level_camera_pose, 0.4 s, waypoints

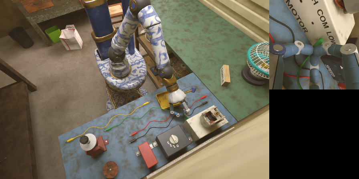R 214 729 258, 39 61 -69, -60 -40 -69, 1, tips 0 -10 133, 6 3 131, -8 5 133. Base. Camera 775, -6 86 50, 100 7 0
R553682315539561431440460431001t500500500i500500500m500500500 B500500500

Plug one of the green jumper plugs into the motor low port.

R553682315539561431440460431017t500493499i508505501m493503499
